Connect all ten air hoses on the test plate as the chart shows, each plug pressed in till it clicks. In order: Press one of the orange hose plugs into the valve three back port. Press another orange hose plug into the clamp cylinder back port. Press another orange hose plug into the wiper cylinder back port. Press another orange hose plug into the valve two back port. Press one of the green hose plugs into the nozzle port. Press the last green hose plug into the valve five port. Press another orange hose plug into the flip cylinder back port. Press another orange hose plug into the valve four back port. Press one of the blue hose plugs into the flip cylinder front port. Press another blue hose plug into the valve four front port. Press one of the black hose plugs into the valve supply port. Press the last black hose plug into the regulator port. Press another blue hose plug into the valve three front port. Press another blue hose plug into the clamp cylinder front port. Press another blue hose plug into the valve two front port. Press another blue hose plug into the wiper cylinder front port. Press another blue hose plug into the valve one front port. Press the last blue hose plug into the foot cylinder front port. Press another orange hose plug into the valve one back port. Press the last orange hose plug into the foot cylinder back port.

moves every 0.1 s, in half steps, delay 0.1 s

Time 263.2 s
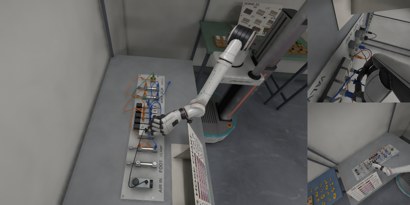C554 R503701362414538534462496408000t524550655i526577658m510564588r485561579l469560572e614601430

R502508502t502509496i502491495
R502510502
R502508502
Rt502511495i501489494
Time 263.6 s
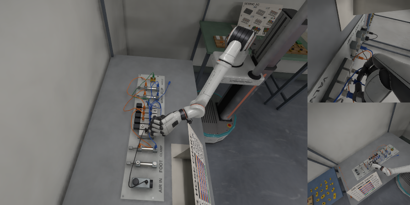C554 R503702361414538534462496408000t523550655i527577658m510564589r485561579l469560572e614602429

Rt503512494i502488493
Rt503514493i503486492
Rt504518492i504483490l501499500
R504506504492500502500t504525487i504476484
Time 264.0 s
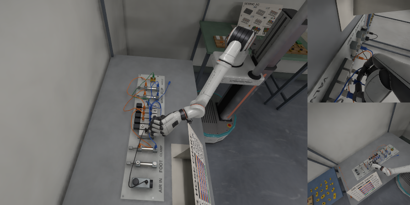C554 R503703361414538534462496408000t523550655i527577658m510564589r485561579l469560572e614602429

R506510506486500505500t505526486i504475483
R506514504i506475483
R504520504t506527485
R502524504
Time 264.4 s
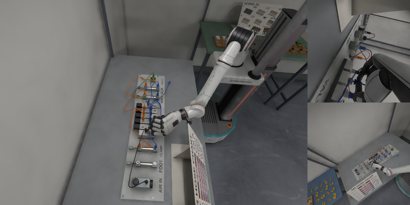C554 R504703362413538531462489408000t522551655i526577658m510564589r485561579l469559572e613603429

R502526504
hold
hold
R504514504
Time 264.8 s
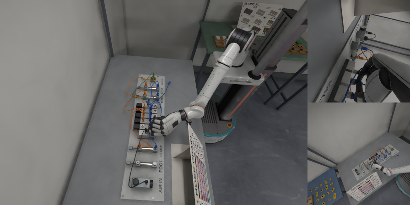C554 R503705362413538531462489408000t520551655i526578658m510564589r485561579l469559572e613604429

hold
R504512504t508526486
R504502504t506519490i504482487m500500503r500499502l501499502
R504492502t505505496i501498494m500499505r500498505l501499505
R506490502t504495500i499509498m499498513r501495510l502496509
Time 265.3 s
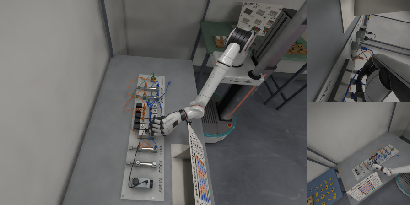C554 R503705362413538531462489408000t521551655i526578658m510564591r485560581l469559573e613603429

R510488501t503493500i498511499m499500509r500497511l501497509
R520482495t502492501i498510500m499499509r500499508
R528474491t500496500i499504500m500499505r500501504
R539464488t500499500m500499504r500500502l500500502
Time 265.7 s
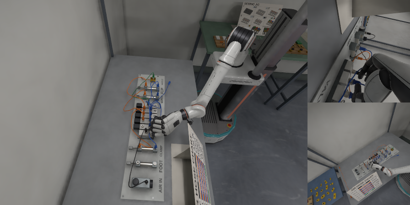C554 R506702361413538531462489408010t525544655i525589656m509562603r486557592l470555583e615600429

R543462488t500501500i500499500
R528474491r500500501
R510490499t500501500
Ri500499500
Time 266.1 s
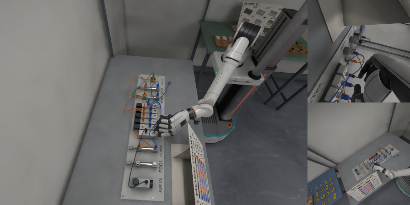C554 R513696359413538531462489408009t525545655i525589656m509562605r486557594l469555585e619596429

hold
R502492502t500496500i500503500
R504464504498496504500t499491500i499508500
R504436506496492508500t499489500i499510500
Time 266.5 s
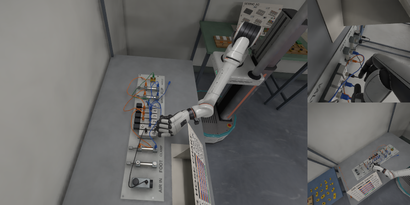C554 R513695359413538531462489408012t525543655i525591656m509562605r486557594l469555585e620594430

R503424518491482514500
R504436530485470519500
R504448540481460517500
R506460544479456511500
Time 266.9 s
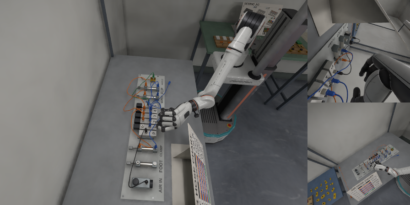C554 R514680362405529512481478404026t524534654i524599657m509562605r486557594l469555585e619583440

R506466548478456503500
R507472552476454497500
R507474556476454491500
R507478560481452485500
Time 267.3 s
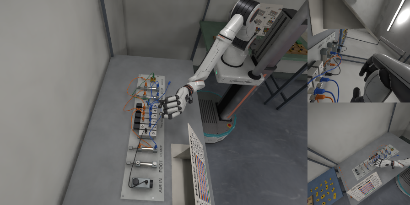C554 R516673370407527475514461409026t523534655i524600657m509562605r486557594l469555585e611577455

R507478564483450483500
R507482564487450481500
R507484566495448480500
R506486572503444480500
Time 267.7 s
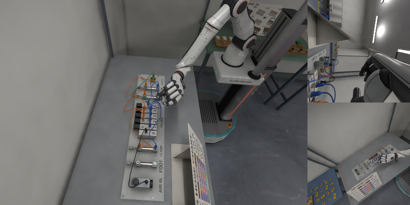C554 R519669381427533440540449424026t524534655i524600657m509562605r486557594l469555585e603577471

R508488575513444483500
R510492571521446487500
R510492571531448490500
R511496569538452492500
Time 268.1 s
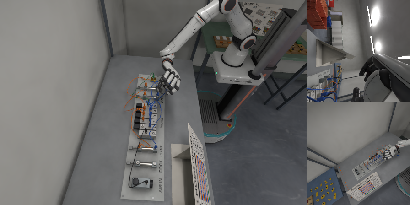C554 R523667393456544422560450438026t524534655i524600657m509562605r486557594l469555585e598579479

R511496569546458494500
R513500567550464497500
R513500565554468497500
R513504565556472497500
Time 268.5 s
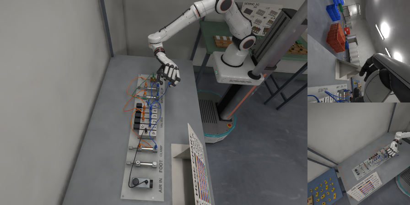C554 R527669410485573433579468447026t524534655i524600657m509562605r486557594l469555585e596580482

R513508567558476497500
R515512569560480499500
R514516571562484499500
R516520573562488497500
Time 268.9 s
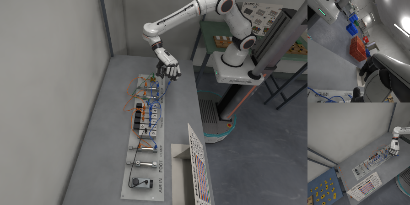C554 R530672426495595469587488452026t524534655i524600657m509562605r486557594l469555585e597580479

R518530579564490495500
R518538583564492493500
R518550585563494491500
R520566587559496489500
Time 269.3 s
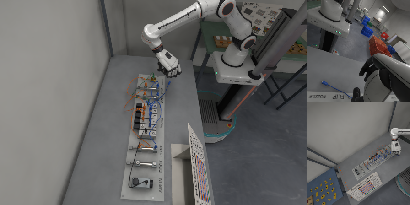C554 R534680446501599514590505457026t524534655i524600657m509562605r486557594l469555585e595585473

R518586579553496489500
R515602569545496486500
R510600549531498488500
R508596530518498491500
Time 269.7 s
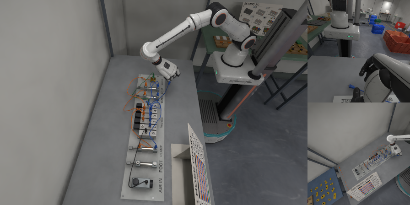C554 R538699464510587548592510462026t524534655i524600657m509562605r486557594l469555585e586600469

R505578514508498496500
R504562504
R502534500
hold
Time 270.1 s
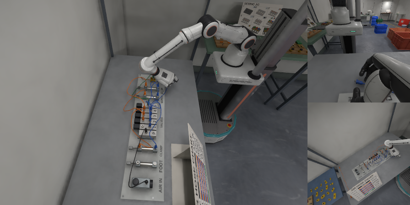C554 R538715467513583553593509463026t524534655i524600657m509562605r486557594l469555585e582610468

hold
R502498502500500500500
hold
hold
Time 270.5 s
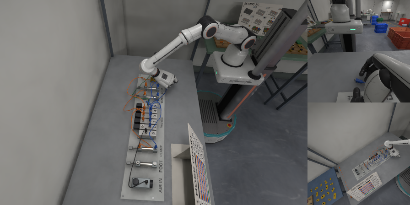C554 R539715467513583554593509463026t524534655i524600657m509562605r486557594l469555585e582610468

R516512497t501505500i500498500
R530526492500498500500t501508500i500495500
R526528491i500495500
R512522497t500503500i501495500
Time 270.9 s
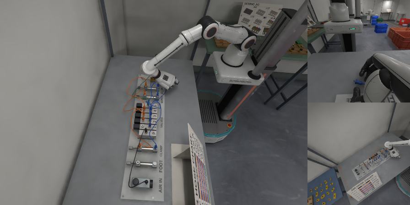C554 R542719465513583554593509464019t524539655i524596657m509562605r486557594l469555585e583610466

R506520500i501495500
R502518502i501495500
R500512502t500501500i500495500
R500508502t500503500i500495500
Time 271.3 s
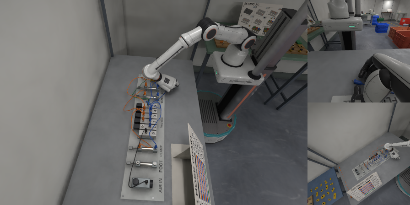C554 R543724465513583554593509464014t524541655i525591657m509562605r486557594l469555585e582612466

Rt500504500i500495500
Rt500504500i500496500
Rt500503500i500496501
Rt500503500i500496501
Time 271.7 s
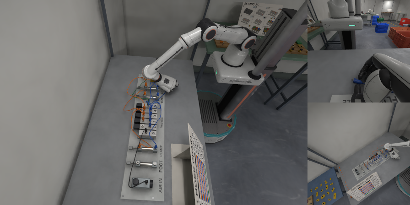C554 R543724465513583554593508464008t524545655i525585656m509562605r486557594l469555585e582612466

Rt500503500i500496501
Rt500504500i500496501
Rt500504500i500496501
Rt500504500i500496501
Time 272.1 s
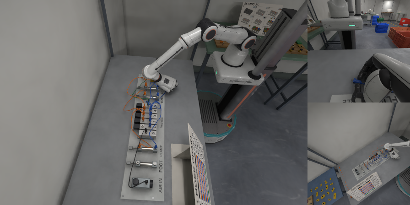C554 R543724465513584553593509464001t524549655i526580656m509562605r486557594l469555585e582612466

Rt500502499i500498499
Rt501507496i501494496m500500497r500500497l501501497
R502498504500498502500t501512493i502489493m500499495r500500496l501501496
R502468504t502514493i503488493r500500496
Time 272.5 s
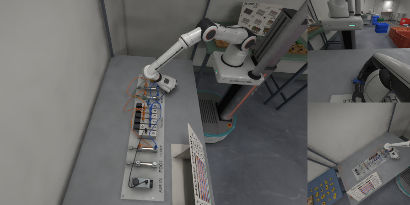C554 R543725465513584553593509464000t524550654i526579656m509562604r486557592l470556583e582612466

R502434502500500502500t501512495i502488495m500500495r500500496l501501496
R502404500496504506500t502513495i502487494m500500495r500500496
R504384502491510512500t502514494r500500496l501501497
R504378502487520519500t502515493i503486492m500500496r500501496l500501497
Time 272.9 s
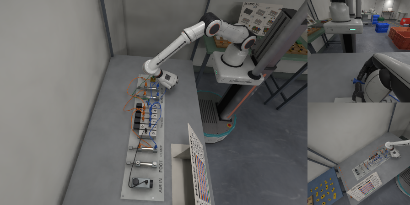C554 R543709465510585551592512463000t524551654i526578656m509561597r486557587l470557578e589596469

R504386500481530523500m500500496r500501496l500501497
R498402498477538527500
R496424498475544527500m500501496r500501496l500501497
R490444494475548527500
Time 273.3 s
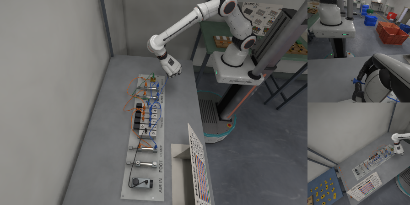C554 R542687463502593537577522441000t524551654i527578656m509561593r486558583l470558575e603574480

R484456491475548527500
R480466491477548527500m500502498r499502498l500501499
R474472491477548527500
R470478492479548527500
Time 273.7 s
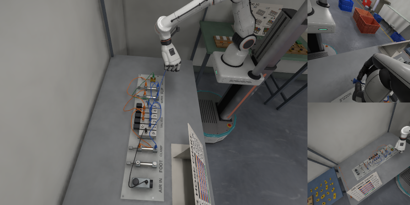C554 R538679460493598521545522414000t524551654i527578656m509564589r486560580l469559573e615564487

R464482494481550527500
R462484498483550529500
R460488504487550527500
R462492508489544523500
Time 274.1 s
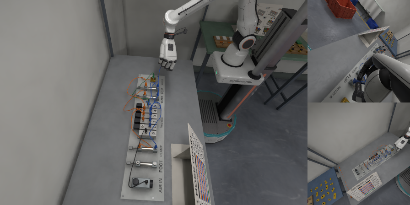C554 R529676458480597513506515401000t524551654i527578656m509564589r486560580l469560572e625558491

R466494508491536522500
R482494507495520514500
R496496504500508506500
Rt503513494i502488493r500501499
